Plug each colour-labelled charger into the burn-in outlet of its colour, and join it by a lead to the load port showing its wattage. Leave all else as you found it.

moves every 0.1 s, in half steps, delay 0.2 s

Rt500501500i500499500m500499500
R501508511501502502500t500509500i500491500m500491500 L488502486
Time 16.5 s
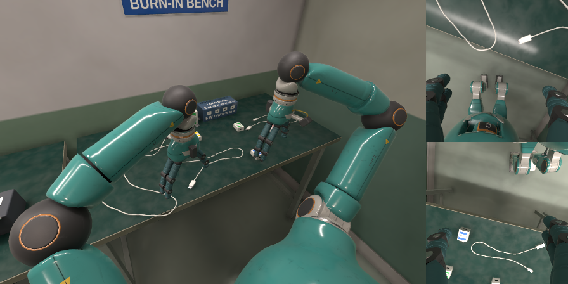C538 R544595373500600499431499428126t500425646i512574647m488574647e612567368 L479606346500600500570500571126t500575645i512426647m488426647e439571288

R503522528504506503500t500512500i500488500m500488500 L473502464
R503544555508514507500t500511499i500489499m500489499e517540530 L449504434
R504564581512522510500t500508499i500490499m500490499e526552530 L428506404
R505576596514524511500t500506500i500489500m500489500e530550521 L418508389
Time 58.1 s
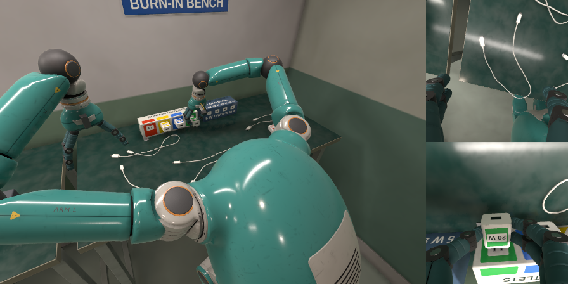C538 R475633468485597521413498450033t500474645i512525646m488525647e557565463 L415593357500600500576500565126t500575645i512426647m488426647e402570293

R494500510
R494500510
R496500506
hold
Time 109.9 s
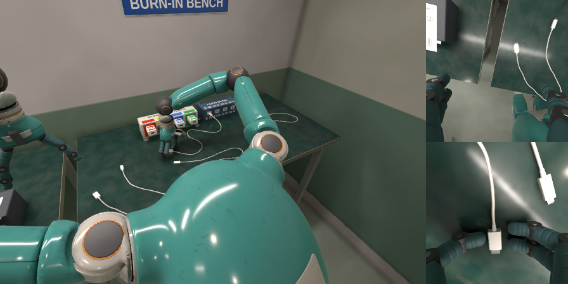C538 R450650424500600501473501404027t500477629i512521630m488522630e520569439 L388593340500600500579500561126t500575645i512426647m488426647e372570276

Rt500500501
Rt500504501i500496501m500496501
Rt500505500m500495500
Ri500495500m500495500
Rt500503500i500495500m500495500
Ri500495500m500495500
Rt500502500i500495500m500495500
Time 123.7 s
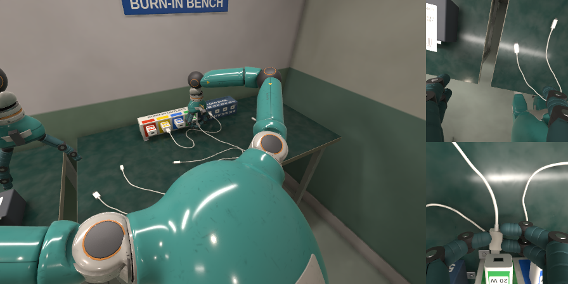C538 R480636458502600500413502450010t500485629i512512630m488511630e550570440 L388593340500600500579500561126t500575645i512426647m488426647e372570277

R494502505507492496500
R495502507505494497500
R495500507
R495500512
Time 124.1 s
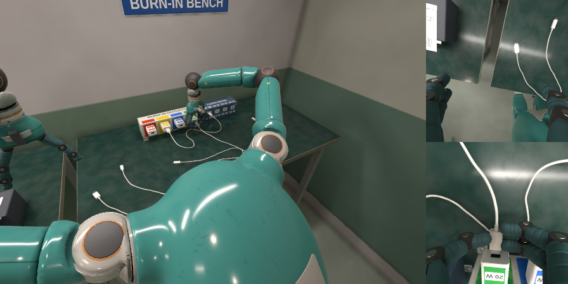C538 R479637460505600506417508445010t500485629i512512630m488511630e548569440 L388593340500600500579500561126t500575645i512426647m488426647e372570277

R493500513
R496500509
Rt500511494i500491495
Rt500512493i500490494m500490495
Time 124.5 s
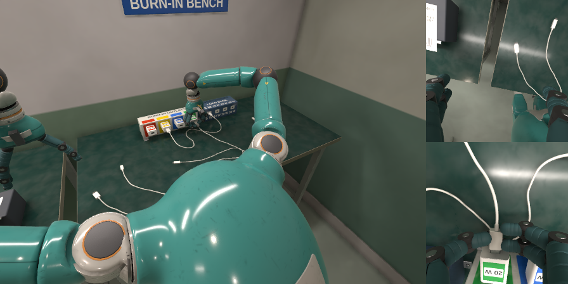C538 R478637461506600507418508444010t500485629i512512630m488511630e546570440 L389593340500600500579500561126t500575645i512426647m488426647e372570277

Rt500513491i500489493m500489494
R496500509t500513492
R493500513
R491500518
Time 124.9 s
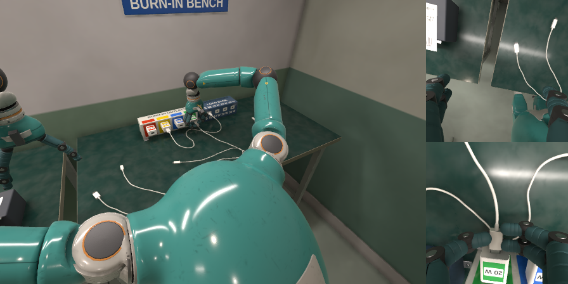C538 R478637461506600507418508444010t500485629i512512630m488511630e546570440 L389593340500600500579500561126t500575645i512426647m488426647e372570277

R488500521
R486500525
R485500528
hold
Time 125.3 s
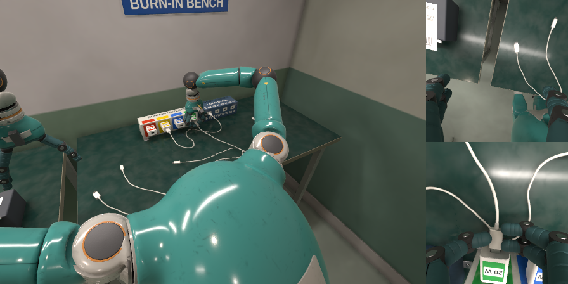C538 R478637462506600506418509444010t500485629i512513630m488511630e545570441 L389593340500600500579500561126t500575645i512426647m488426647e372570277

R491498518
R496498509
R496500509
hold
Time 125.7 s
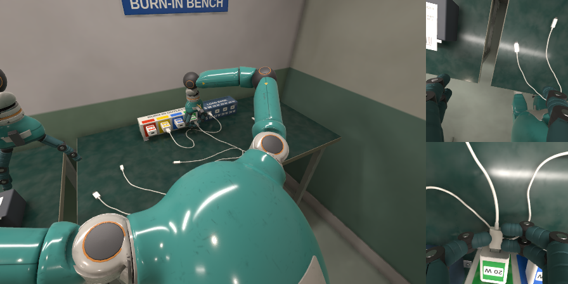C538 R478637462506600507418509444010t500485629i512513630m488511630e546570441 L389593340500600500579500561126t500575645i512426647m488426647e372570277

hold
R490500516
R488500521
R486500525
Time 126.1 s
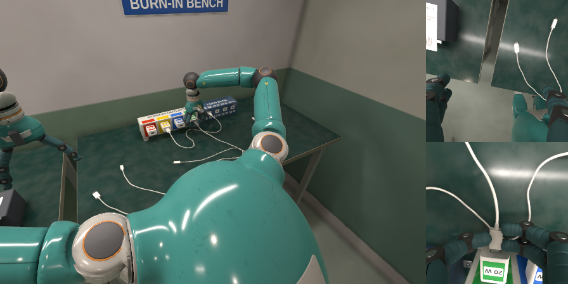C538 R478637461506600507418509444010t500485629i512513630m488511630e546570441 L389593340500600500579500561126t500575645i512426647m488426647e372570277

R484500530
R484500530
hold
R491500518
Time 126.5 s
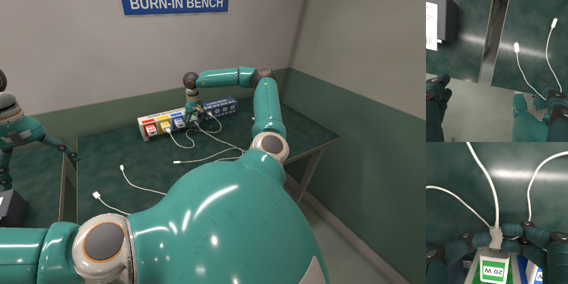C538 R478637462506600506418509444011t500485629i512513630m488511630e545570441 L389592339500600500579500561126t500575645i512426647m488426647e372570277

R497500508
R496500506
hold
hold
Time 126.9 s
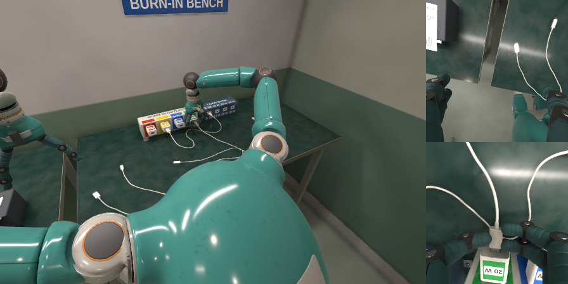C538 R478637462506600507418509444010t500485629i512513630m488511630e546570441 L388593340500600500579500561126t500575645i512426647m488426647e372570277

R497500504
R500500500
hold
hold
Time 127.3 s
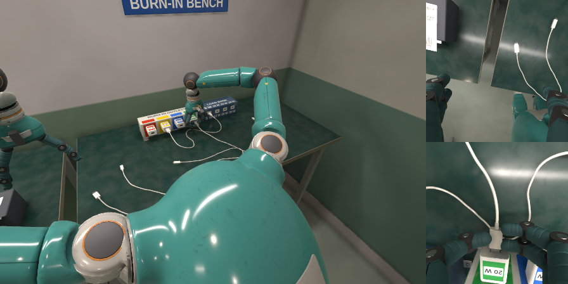C538 R478637461505600507418508444010t500485629i512513630m488511630e547570441 L388593340500600500579500561126t500575645i512426647m488426647e372570277

hold
R503500496
R505500493e503490496
R505502493497500495500t500512493i500490496m500490495e493494499
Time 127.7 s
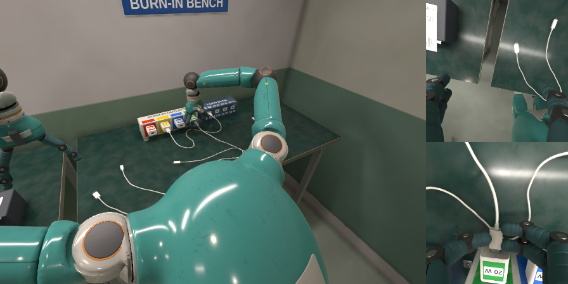C538 R478637461505600507418508444010t500485629i512513629m488511630e547570441 L388593340500600500579500561126t500575645i512426647m488426647e372570277

R501502493497500490500t500509495i500492497m500493497e482494500
hold
hold
Rm500492496
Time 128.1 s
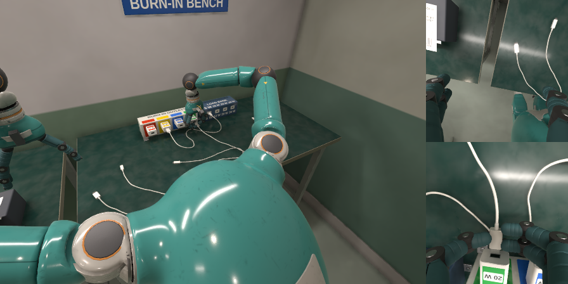C538 R479637460510599506418511444011t500485629i512513630m488511630e545569440 L388593340500600500579500561126t500575645i512426647m488426647e372570276

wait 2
R499500503497500499500
R498498505496500500500
R496498506496500502500
R495500507
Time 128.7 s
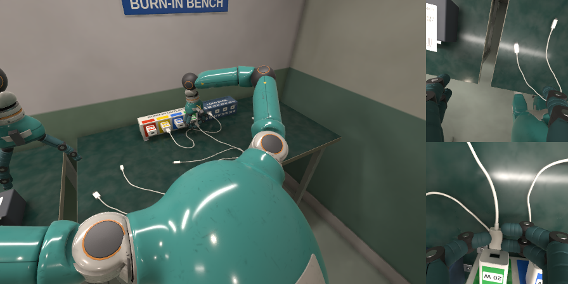C538 R479637460510599505418511444011t500484629i512513630m488511630e544569440 L388593340500600500579500561126t500575645i512426647m488426647e372570276

R494500510
R493500513
R494500510
Rt500511493i500491495m500491495
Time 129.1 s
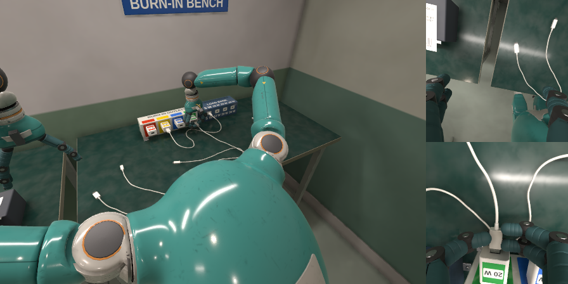C538 R478637462509600503418509444011t500484629i512513630m488511630e543569441 L388593340500600500579500561126t500575645i512426647m488426647e372570276

Rt500512492i500489494m500490494
Rt500514491i500488494m500489494
hold
R496498509
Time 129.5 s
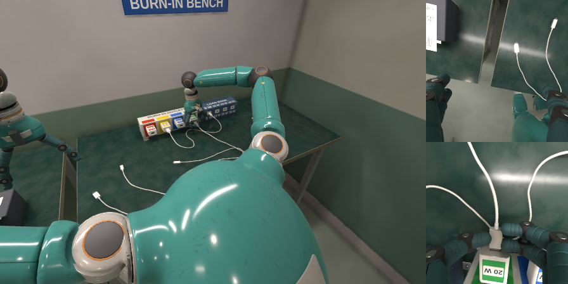C538 R478637462509600503418510444011t500485629i512513630m488511630e543570441 L389593340500600500579500561126t500575645i512426647m488426647e372570276

R492500515
R489500519
R490500516
R491498518
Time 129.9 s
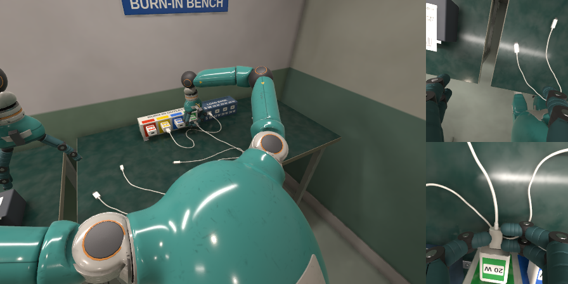C538 R477637463509600503418510444010t500485629i512513630m488511630e542570441 L389593340500600500579500561126t500575645i512426647m488426647e372570276

hold
R496498509
R501498502
R500500500
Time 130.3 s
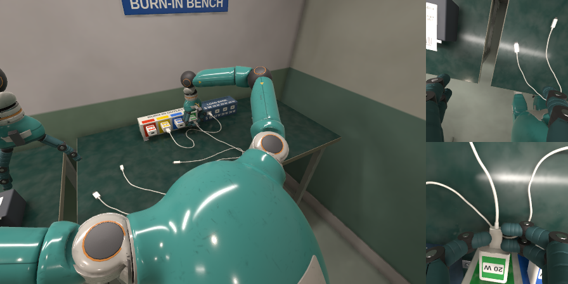C538 R477637464510599503418510444010t500485629i512513630m488511630e542570441 L389593340500600500579500561126t500575645i512426647m488426647e372570276

hold
hold
R500498500
R501498497t500510494i500491496m500492496
Rt500504498i500497499m500497499
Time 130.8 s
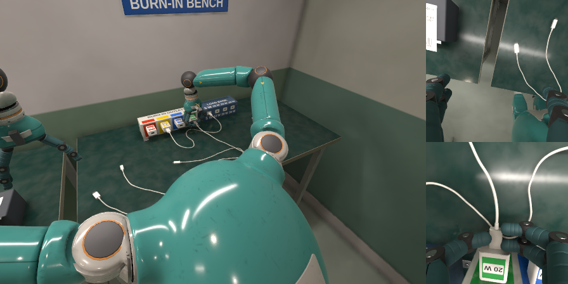C538 R477637463509600504418510444010t500485629i512513630m488511630e543570441 L388593340500600500579500561126t500575645i512426647m488426647e372570277

R500500500t500499500i500501500m500501500
Rt500498500i500502500m500502500
Rt500497500i500503500m500503500
Rt500496500i500504500m500504500
Ri500505500m500507500
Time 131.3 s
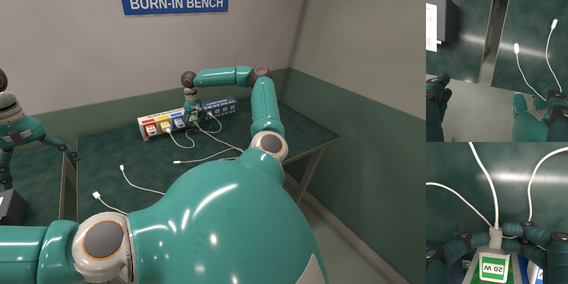C538 R477637463509600504418509444015t500482630i512515631m488513631e543570441 L388593340500600500579500561126t500575645i512426647m488426647e372570276

Ri500503500m500505500
Rt500500499
R502496499
R507478492
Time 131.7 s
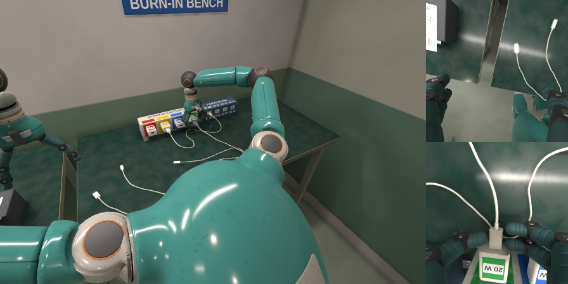C538 R477637463509600504418509444023t500479630i512519631m488519631e543570441 L388593340500600500579500561126t500575645i512426647m488426647e372570276

R520462490
R555452499500504500500t500500501
R590456515500508500500
R608478533501508502500
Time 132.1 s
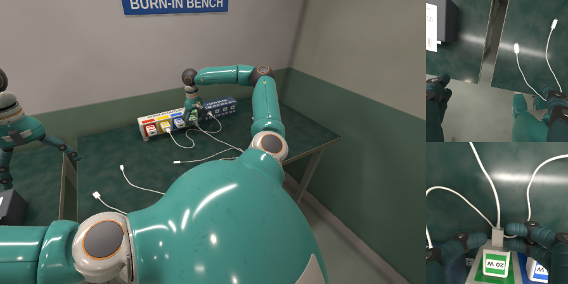C538 R480631462509600503418509444023t500479629i512519631m488519631e549568439 L388593340500600500579500561126t500575645i512426647m488426647e372570276

R613502547501510502500
R614512553500510500500
R614514555500510500500
R614514555503510501500
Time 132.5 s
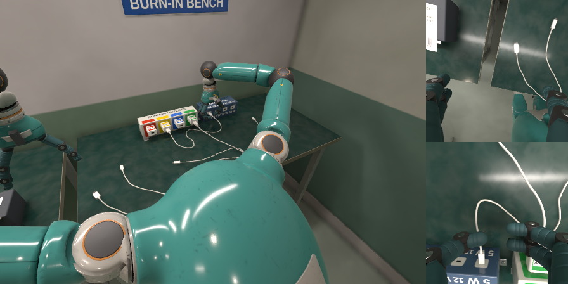C538 R503628469508600503414508450023t500479630i512519631m488519631e568572435 L388593340500600500579500561126t500575645i512426647m488426647e372570276

R614514555503512501500
R612514554501510502500
R612512554501510502500
R614512555503510501500
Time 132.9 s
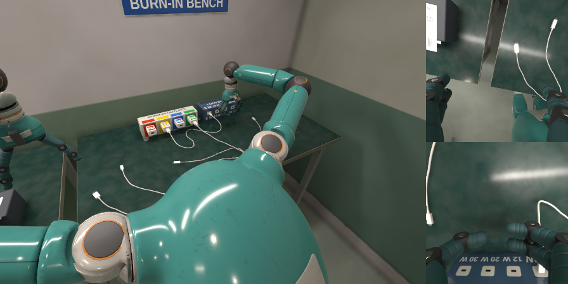C538 R528631480506600503410507457023t500479630i512519631m488519631e582577430 L388593340500600500579500561126t500575645i512426647m488426647e372570276

R608514551502510499500
R584512539500508500500
R555508526500506500500
R527502513
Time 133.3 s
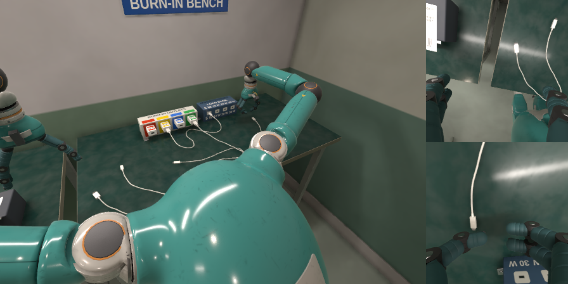C538 R552634491505600503407506463023t500479630i512519631m488519631e587579426 L389593340500600500579500561126t500575645i512426647m488426647e372570276

R509500504502500499500
R500500500
hold
hold
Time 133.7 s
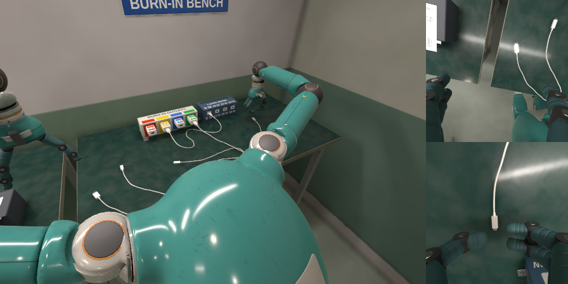C538 R557635493505600503407506465023t500479630i512519631m488519631e588579426 L388593340500600500579500561126t500575645i512426647m488426647e372570276

R500502500
R503518501
R506534504498502501500
R506544504
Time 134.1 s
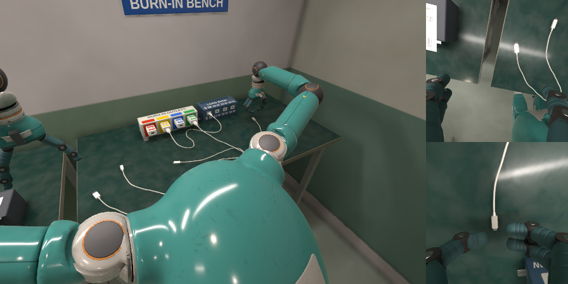C538 R557636493505600503407506465023t500479630i512519631m488519631e588579426 L388593340500600500579500561126t500575645i512426647m488426647e372570276

R504548504498502501500
R504546503
R503540501
R500528500
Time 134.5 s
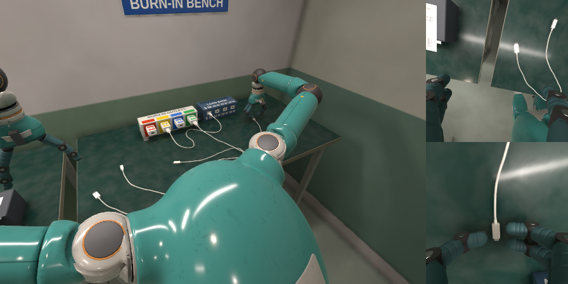C538 R558646494505600502406506466023t500479630i512519631m488519631e587580426 L388593340500600500579500561126t500575645i512426647m488426647e372570276

R500520500
R500512500
Ri500501501
hold
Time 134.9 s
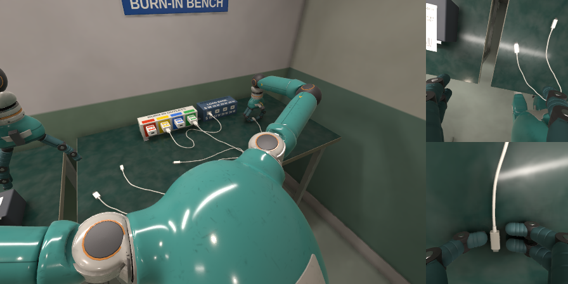C538 R558650494505600502406505466022t500479630i512518629m488518630e587581427 L388593340500600500579500561126t500575645i512426647m488426647e372570276

Ri500502502
Rt500500499m500502501
Rm500502502
R503504501t500505500i500498502m500498502
Ri500497501m500496501
Rt500505500i500496501
R504506500t500504500i500496500m500495500
Rt500503500i500496501m500495500
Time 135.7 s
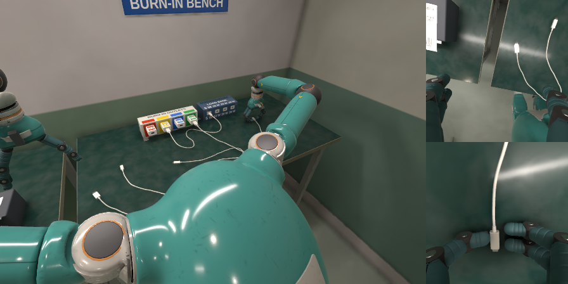C538 R558650494505600502406505466015t500484629i512516630m488516630e587581427 L388593340500600500579500561126t500575645i512426647m488426647e372570276

Rt500503500i500496501
Rt500503500i500496501m500496501
Rt500498500i500496501m500501501
Ri500496501
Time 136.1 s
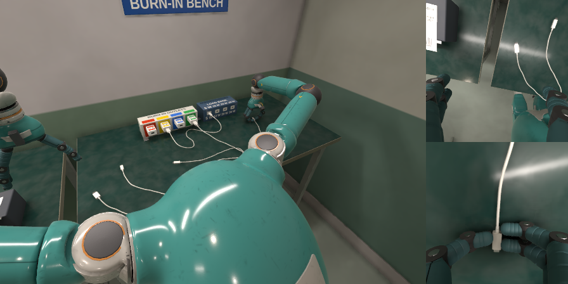C538 R558650494505600502406505466007t500487630i512511630m488512630e587581427 L388593340500600500579500561126t500575645i512426647m488426647e372570276

Rt500500499i500501500m500500501
Rt500506498i500498499m500496499
Rt500505498i500499499m500497499
R504502500t500503499
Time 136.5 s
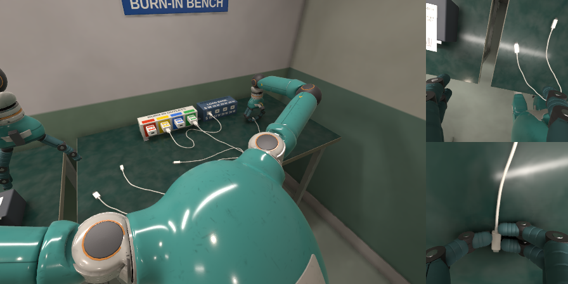C538 R558650494505600502406505466007t500487629i512509630m488511630e587581427 L388593340500600500579500561126t500575645i512426647m488426647e372570276

R504490500t500503498m500497499
R502470499t500504498i500498499
R490434498i500497499m500496499
R476410492498496501500t500505498
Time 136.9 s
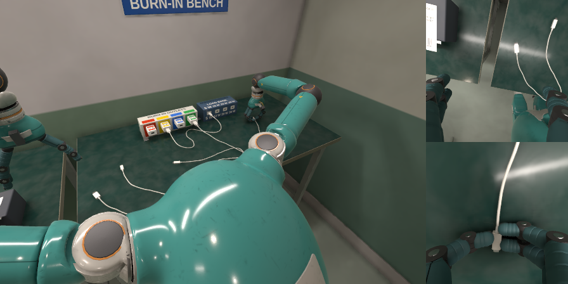C538 R559647494505600502406505466006t500488629i512510630m488511630e588581426 L388593340500600500579500561126t500575645i512426647m488426647e372570277

R445420480497492504500t500505497i500496498m500495498
R417448472497488504500t500506496
R398478470496484504500t500507496i500495498m500494497
R394498475496484506500
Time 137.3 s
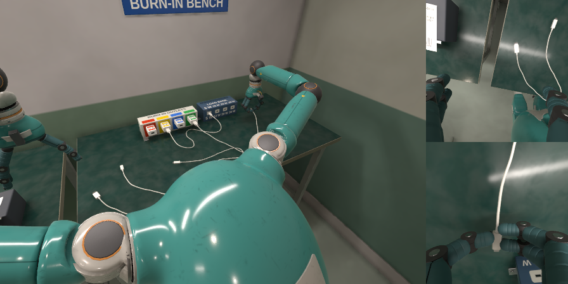C538 R548632491503600501408503461005t500488629i512509630m488511631e586579427 L388593340500600500579500561126t500575645i512426647m488426647e372570277

R397520495496486506500e448488530
R407532520496488506500t500508495i500494497m500492496e432490538
R436530532e442498531
R470526529t500509495i500493497e461510524
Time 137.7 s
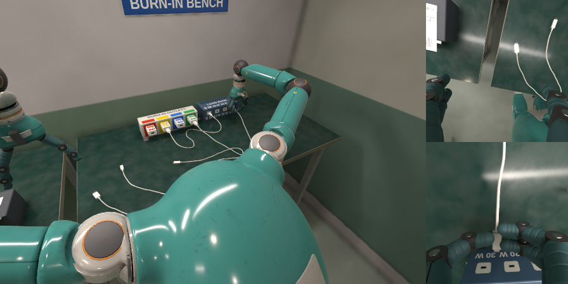C538 R526634490499600499413498451005t500488629i512508630m488511631e574577434 L388593340500600500579500561126t500575645i512426647m488426647e372570277

R491512518t500510494m500491495e481506512
hold
Rt500511493i500492496m500490495
R500500500
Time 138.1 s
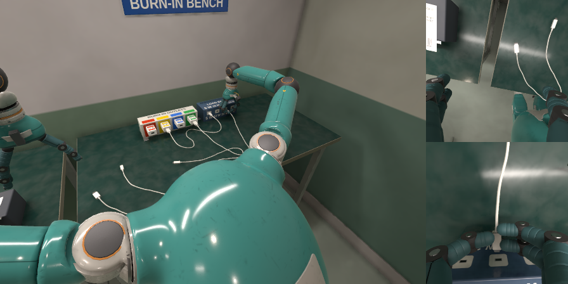C538 R522637494499600498413498451004t500488629i512508630m488511631e569578437 L388593340500600500579500561126t500575645i512426647m488426647e372570277

Rt500512492i500492495m500489494
R496502506500498500500
R494502510501496502500t500513492i500491495m500488494
R492502511501496502500
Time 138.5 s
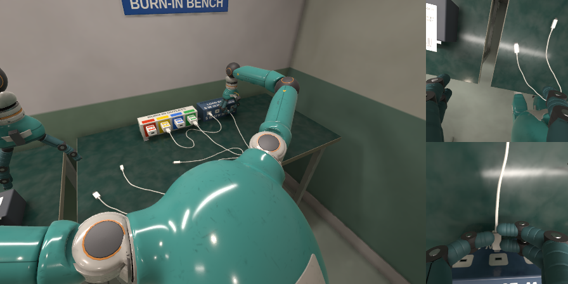C538 R521638494498600499413498450004t500488630i512508630m488511631e569578437 L388593340500600500579500561126t500575645i512426647m488426647e372570277

R494500510501496502500t500514491i500490494
R494500510t500515490m500487493
R496500509
R495500512
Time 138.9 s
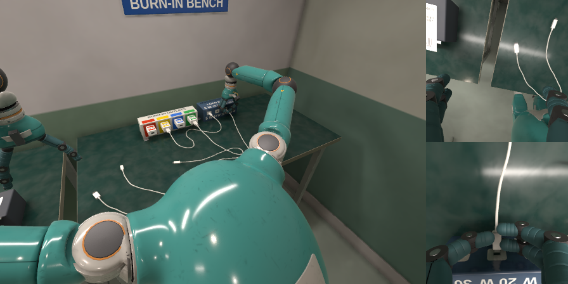C538 R520638497497600499415497448004t500488630i512508630m488511631e567578438 L388593340500600500579500561126t500575645i512426647m488426647e372570276

R493502513
R493502513
hold
hold
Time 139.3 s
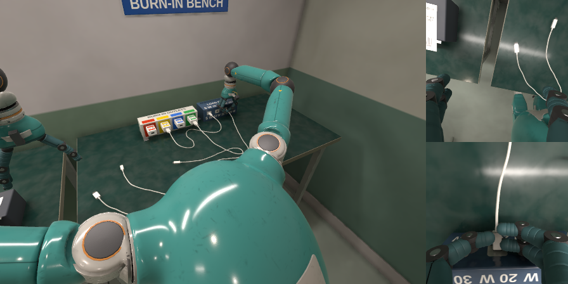C538 R519638498497600499415497448004t500489630i512508630m488511631e564579439 L389593340500600500579500561126t500575645i512426647m488426647e372570277

hold
R494500510
R490500516
R490502516
R490502516
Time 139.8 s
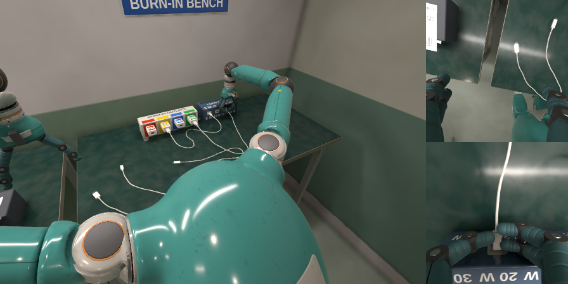C538 R519638498498600499415497448004t500489630i512508630m488511631e563579439 L389593340500600500579500561126t500575645i512426647m488426647e372570277

R494502510
R497502504
R499502503
hold
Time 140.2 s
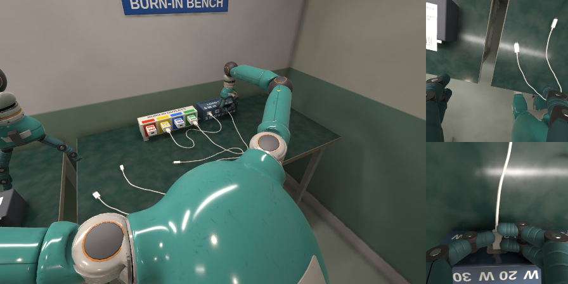C538 R519638499497600499415497448003t500489630i512508630m488511631e564579439 L389593340500600500579500561126t500575645i512426647m488426647e372570276

hold
R500500500
R501500497i500489494
Rt500510493i500493496m500491495
R500500500t500502498i500501499m500499498
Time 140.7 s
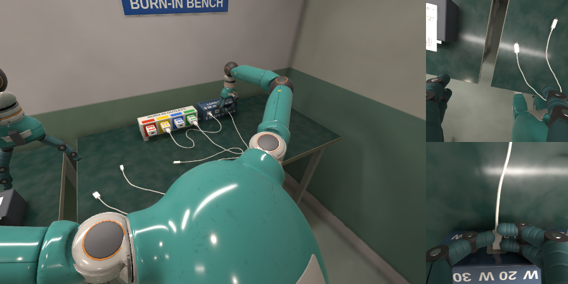C538 R519638498497600499415497448003t500489630i512508630m488510631e565579439 L388593340500600500579500561126t500575645i512426647m488426647e372570276

Rt500495500i500507500m500504499
Rt500495500i500508500m500505499
Rt500495500i500506501m500504500
hold
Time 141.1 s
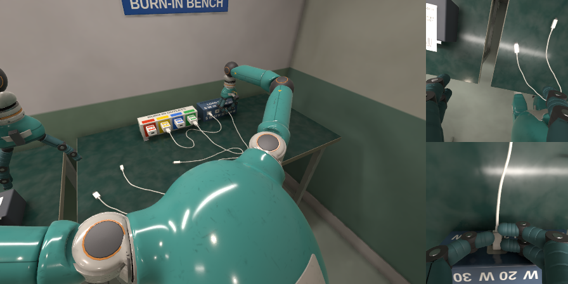C538 R519638498497600499415497448009t500486629i512511630m488513630e565579439 L388593340500600500579500561126t500575645i512426647m488426647e372570276

R502498499t500499500
R505482493
R506462481500498500500t500497500i500504500m500504500
R494448452500490500500
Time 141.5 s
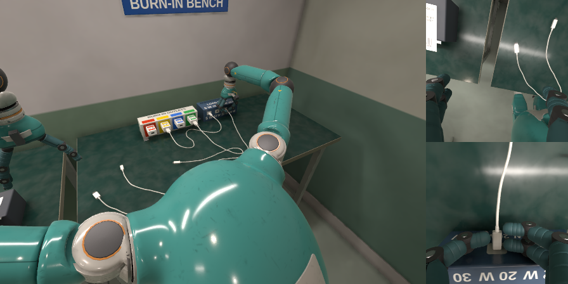C538 R519638498497600499415497448016t500483629i512515630m488516630e565578439 L388593340500600500579500561126t500575645i512426647m488426647e372570276

R477448422502480499500t500497500
R456468403501470497500
R443492399501464497500
R436508398501462497500e500488496
